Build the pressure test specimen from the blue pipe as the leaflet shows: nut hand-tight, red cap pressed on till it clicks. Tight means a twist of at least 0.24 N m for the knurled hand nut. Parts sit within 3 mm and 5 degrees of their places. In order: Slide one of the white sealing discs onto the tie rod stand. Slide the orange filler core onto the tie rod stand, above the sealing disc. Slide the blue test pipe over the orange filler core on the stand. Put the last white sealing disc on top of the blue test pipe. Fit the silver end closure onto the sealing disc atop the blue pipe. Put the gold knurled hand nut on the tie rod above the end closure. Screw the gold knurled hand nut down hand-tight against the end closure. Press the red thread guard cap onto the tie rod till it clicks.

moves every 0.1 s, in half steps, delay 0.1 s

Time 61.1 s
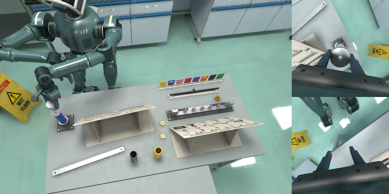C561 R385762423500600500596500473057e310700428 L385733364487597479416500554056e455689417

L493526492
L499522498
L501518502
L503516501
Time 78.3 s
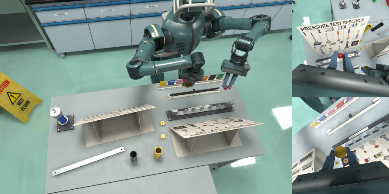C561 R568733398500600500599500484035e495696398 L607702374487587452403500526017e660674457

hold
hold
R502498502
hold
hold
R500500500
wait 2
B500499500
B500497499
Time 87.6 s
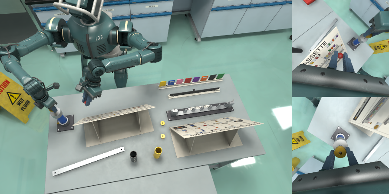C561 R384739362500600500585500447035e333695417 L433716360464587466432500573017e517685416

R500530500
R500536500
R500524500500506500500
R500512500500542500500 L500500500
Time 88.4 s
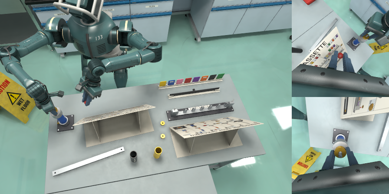C561 R383745363500600501542501409035e333697417 L433716360464587466432500573017e517685416

R501506497498608501500
R501506497498608501500
R501506497498608501500
R501506497498610501500e502484506
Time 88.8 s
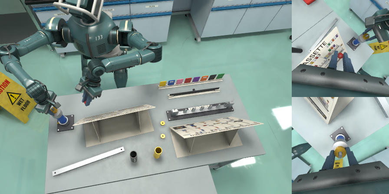C561 R383745363500600501467501406035e333695418 L433716360464587466432500573017e517685416

R501506497498608501500
R501506497498608501500
R501506497498610501500
R501506497498610501500
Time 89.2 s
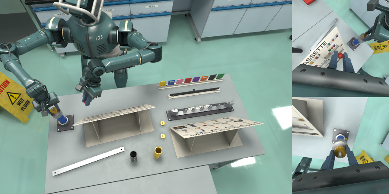C561 R383745363500600501411501455035e333692418 L433716360464587466432500573017e517685416

R501506497498608501500
R501506497499608503500
R499506498499608503500e508482504
R499506498501610502500
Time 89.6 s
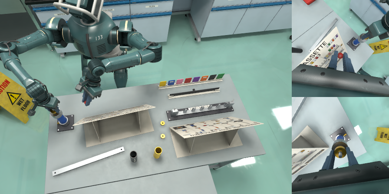C561 R384745363500600500405500530035e334690419 L433716360464587466432500573017e517685416

R499506498500610500500
R499506498500608500500
R499506498501610502500
R499506498501608502500e510480505
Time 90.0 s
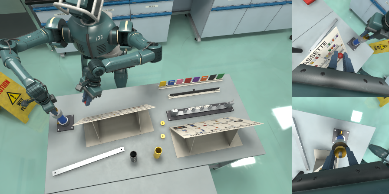C561 R384745363500600500453500588035e335687420 L433716360464587466432500573017e517685416

R499506498500610500500
R499506498500610500500
R499506498501600502500
R499506498501564502500
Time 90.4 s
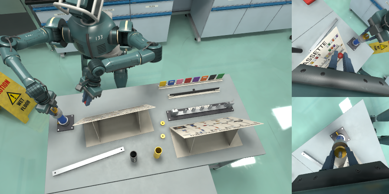C561 R384745362500600500529500596035e337683421 L433716360464587466432500573017e517685416

R499506498500526500500
hold
hold
R500506500500500500510
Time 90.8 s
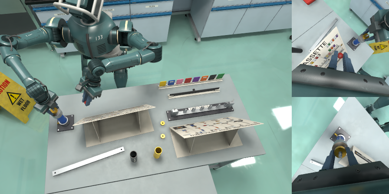C561 R384745362500600500546500589035e337682421 L433716360464587466432500573017e517685416

R500506500500500500508
hold
hold
R500500500500494500500
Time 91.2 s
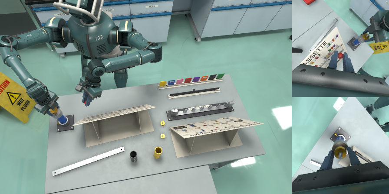C561 R384746362500600500546500589043e337682421 L433716360464587466432500573017e517685416

R500500500500456500500
R500500500500414500500
R500500500500392500500
R499500498500388500500
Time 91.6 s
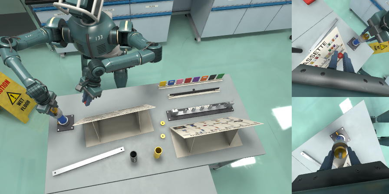C561 R384746362500600500508500600043e336684421 L433716360464587466432500573017e517685416

R499500498500388500500
R500500500500388500500e497510497
R500500500500390500500
R500498500500388500500
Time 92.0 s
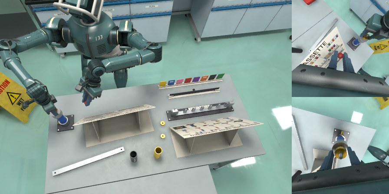C561 R383746362500600500434500575043e335687420 L433717360464587466432500573017e517685416

R500500500500388500500
R500500500500388500500
R500500500500388500500
R500500500500390500500
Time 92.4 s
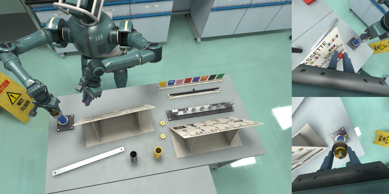C561 R384745362500600500400500504043e334690419 L433716360464587466432500573017e516685416

R500500500501388502500e501508496
R500500500500390500500
R500500500502388499500
R498500501502388499500
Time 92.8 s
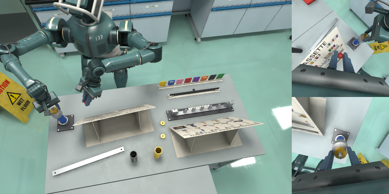C561 R384745362500600500428500431043e333693418 L433716360464587466432500573017e516685416

R502500499500388500500
R500500500500390500500e499506498
R500500500500388500500
R500498500500390500500
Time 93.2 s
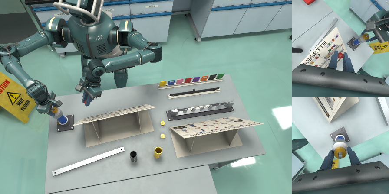C561 R383745362500600500500500400043e333696418 L433716360464587466432500573017e517685416

R500500500500388500500
R500500500501388502500
R500500500501388502500
R500500500500390500500e501504497
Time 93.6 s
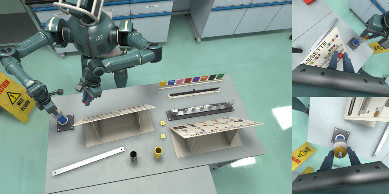C561 R384745362500600500572500431043e332698417 L433716360464587466432500573017e517685416

R500500500502388499500
R500500500502394499500
R500500500500434500500
R500500500500474500500
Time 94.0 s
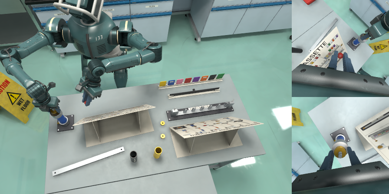C561 R384745362500600500600500499043e332699417 L433716360464587466432500573017e516685416

hold
R500500500500500500460
R500500500500502500460
R500500500500500500460
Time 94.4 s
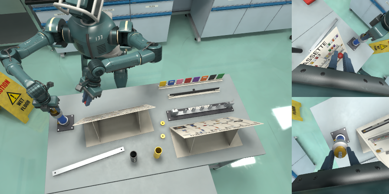C561 R384745362500600500600500504036e332700417 L433716360464587466432500573017e516685416

hold
R500500500500508500500
R500500500500546500500
R500500500500588500500
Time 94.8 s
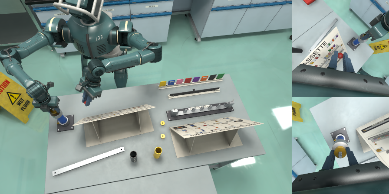C561 R384745362500600500600500499035e332700417 L433716360464587466432500573017e516685416

R500500500500610500500e501484504
R500500500500614500500
R502500499498614501500
R502500499498616501500
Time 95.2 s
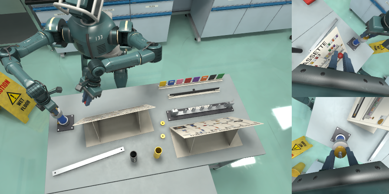C561 R383745362500600500570500429035e332697417 L433716360464587466432500573017e516685416

R502500499500616500500
R502500499500614500500
R502500499498614501500
R501500497498612501500e503484503
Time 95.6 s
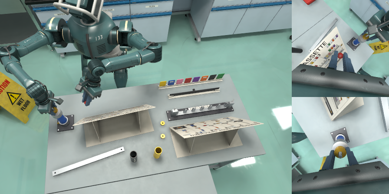C561 R383745363500600501495501400035e333696418 L433716360464587466432500573017e516685416

R501500497498614501500
R501500497498616501500
R501500497498616501500
R501502497498616501500
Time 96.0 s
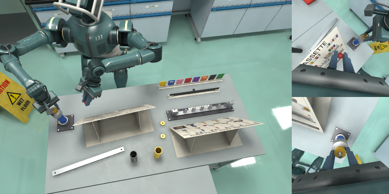C561 R383745363500600501423501436035e333693418 L433716360464587466432500573017e517685416

R501502497498614501500e506482504
R501502496499614503500
R501502496499614503500
R501502496499616503500
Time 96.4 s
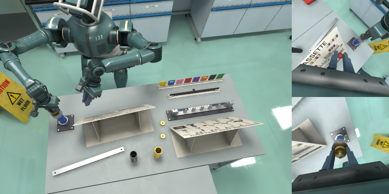C561 R384745363500600501401500513035e334691419 L433716360464587466432500573017e517685416

R499502496499614503500
R499502496499614503500
R499502496499614503500e508480506
R499502498499616503500
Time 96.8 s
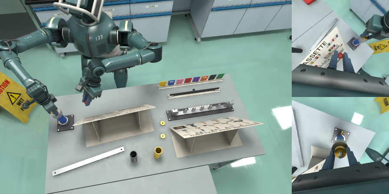C561 R384745363501600501442500582035e334688420 L433716360464587466432500573017e517685416

R499502498499616503500
R499502498501614502500
R499502498500614500500
R497502499500606500500
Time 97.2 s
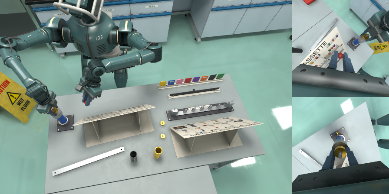C561 R384745362500600500522500598035e336684421 L433716360464587466432500573017e516685416

R497502499500568500500
R500502500500528500500
hold
hold
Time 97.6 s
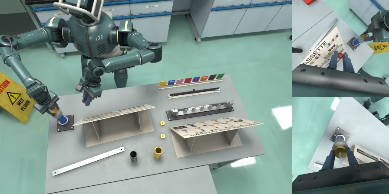C561 R384745362500600500559500581035e337682421 L433716360464587466432500573017e517685416

R498502501500498500510
R498502501500498500508
hold
hold
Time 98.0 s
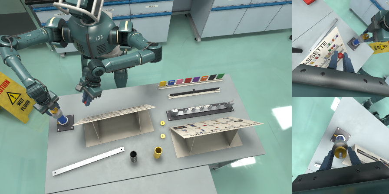C561 R383746362500600500558500581045e337682421 L433716360464587466432500573017e516685416

R502498499500494500500
R502498499500456500500e502500499
R500500500500412500500
R500500500500390500500
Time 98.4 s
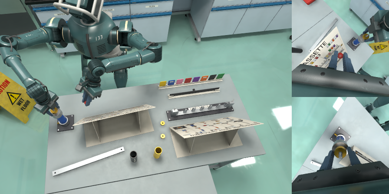C561 R384745362500600500540500592043e337682421 L433716360464587466432500573017e516685416

R500500500500386500500
R499500498500386500500
R498500501500386500500
R500500500500386500500
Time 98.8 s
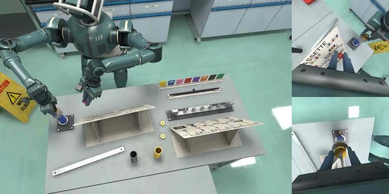C561 R384745362500600500460500592043e335686420 L433716360464587466432500573017e516685416

R500500500500388500500e497510497
R499500498500386500500
R500500500500386500500
R500500500500386500500
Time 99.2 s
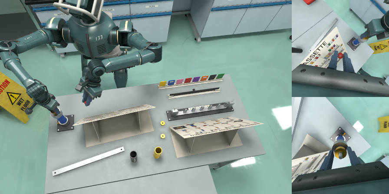C561 R384745362500600500406500534043e334689419 L433716360464587466432500573017e516685416

R500500500500386500500
R500500500500386500500
R500500500500386500500
R500500500500384500500e497506499
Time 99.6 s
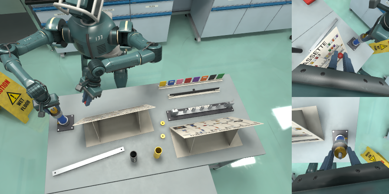C561 R384745362500600500411500454043e333693418 L433716360464587466432500573017e516685416

R500500500501386502500
R502498499501386502500 L500500500
R502500499502386499500
R500500500502386499500
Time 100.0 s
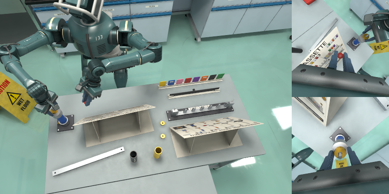C561 R384745362500600500474500404043e333695418 L433716360464587466432500573017e516685416

R498500501500386500500
R500500500500386500500
R500500500500388500500e499504498
R500498500500386500500
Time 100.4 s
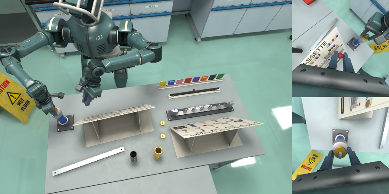C561 R384745362500600500553500415043e332698417 L433716360464587466432500573017e516685416

R500500500501386502500
R500502500503386501500
R500500500502384499500
R500498500500386500500
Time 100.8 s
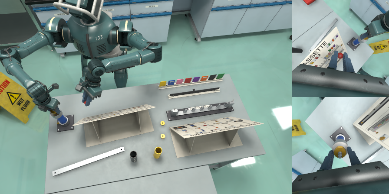C561 R384745362500600501598500481043e332699417 L433716360464587466432500573017e517685416

R500500500500394500500
R500502500500430500500
R500500500500474500500
hold
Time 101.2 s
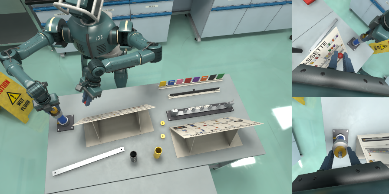C561 R384745362500600500591500541043e332701416 L433716360464587466432500573017e517685416

R500500500500500500460
R500500500500500500460
R500500500500500500460
R500500500500500500464
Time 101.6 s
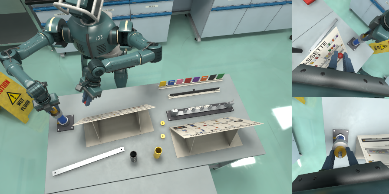C561 R384745362500600500591500541036e332701416 L433716360464587466432500573017e517685416

R500500500500508500500e501492502
R500500500500546500500e503488501
R500500500500588500500
R500500500500610500500
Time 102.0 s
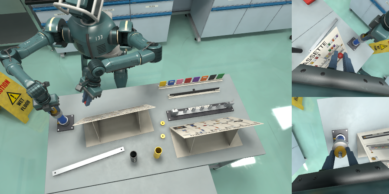C561 R384745362500600500598500521035e332700417 L433716360464587466432500573017e517685416

R500500500500614500500
R500500500500612500500
R500500500500612500500
R502500499498614501500e501486504
